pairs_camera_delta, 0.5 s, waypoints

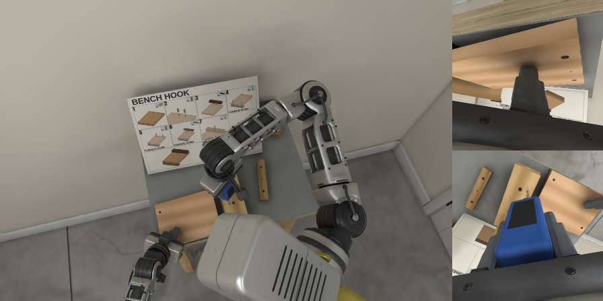R -3 98 1029, 8 42 91, -62 73 -28, 42. L -162 261 1224, 25 -31 92, -94 -31 15, 0. Base. Camera 1253, 0 -44 -90

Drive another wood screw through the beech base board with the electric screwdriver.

R: position x=-62 y=+56 z=-2 rotation rx=+0.6 ry=+3.2 rz=+1.3 grip=-10 | L: position x=+1 y=+4 z=+6 rotation rx=-0.8 ry=+0.0 rz=+0.1 grip=+1 | base forward=+0 left=+0 turn_left=+0.0
